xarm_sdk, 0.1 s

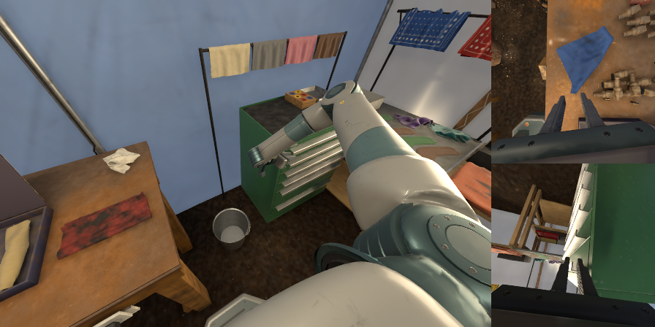R 564 -560 60, 11 -88 -47, 99 13 0, 18. L 480 737 230, 0 14 -99, 98 18 2, 38. Base. Head -30 45. Camera 126 -39 647, 61 -35 -71, -50 -87 0
right.set_servo_cartesian([564.1, -560.2, 59.8, -179.9, 62.3, 97.3])
right.set_gripper_position(118)
left.set_servo_cartesian([479.8, 737.2, 230.4, 178.7, -8.0, 100.4])
left.set_gripper_position(252)
base.move(0.0, 0.0, 0.0)
head.move(-30.0, 44.9)

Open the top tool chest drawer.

right.set_servo_cartesian([566.2, -577.1, 54.0, -180.1, 62.3, 97.3])
left.set_servo_cartesian([479.8, 737.0, 230.4, 178.7, -8.0, 100.4])
base.move(-0.1, 0.2, 0.0)
head.move(-29.9, 44.9)
